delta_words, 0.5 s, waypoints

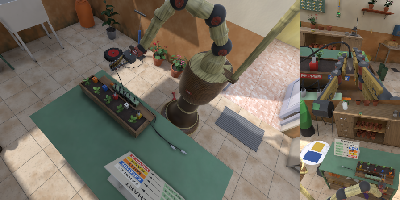R -187 705 707, -69 5 -72, -72 -18 67, 12. Base. Camera 920, 8 84 54, 100 -9 0

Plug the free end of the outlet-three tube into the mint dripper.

R left 110 down 40 near 35 tipnear 6 ccw 3 tipright 4 close 12 B500500500
